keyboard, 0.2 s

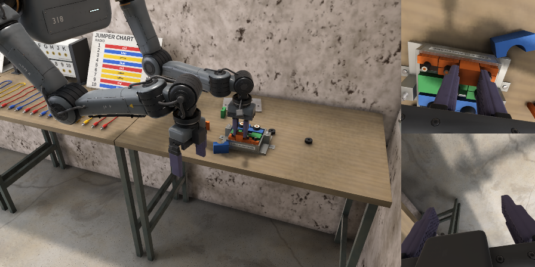R -44 556 718, 0 100 0, -59 0 -81, 94. L 135 701 1079, 0 100 0, -93 0 37, 28. Base. Camera 775, -1 55 84, 100 3 0

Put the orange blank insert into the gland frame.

L> f6 x27
